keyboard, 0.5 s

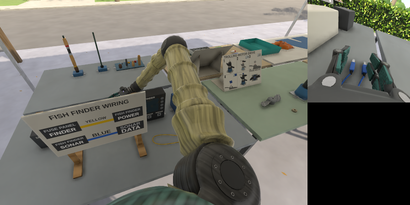R -314 692 774, -86 36 -36, -39 1 92, 58. Base. Head -53 42. Camera 747, 0 67 74, 100 0 0

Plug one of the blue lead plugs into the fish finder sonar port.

> d10 f13 s7 q1 x31
